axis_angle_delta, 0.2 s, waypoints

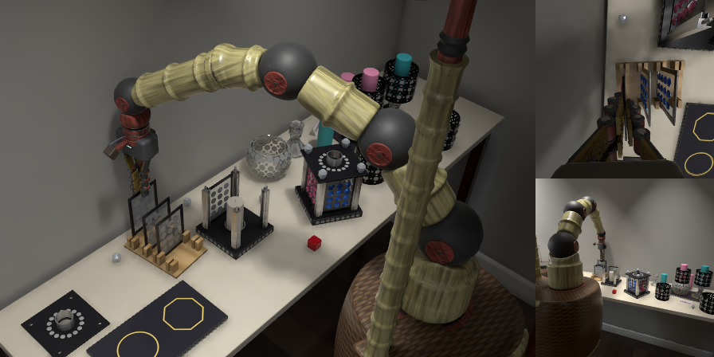R 665 386 931, 0 -1 -100, -92 -40 0, 2. Base. Camera -546 820 2056, 63 -42 -65, -52 -85 5

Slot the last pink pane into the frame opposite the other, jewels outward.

position: -0.1 -0.1 4.8; rotation: -0.04 0.04 1.00 2.3; gripper: 0.0
base: 0.0 0.0 0.0
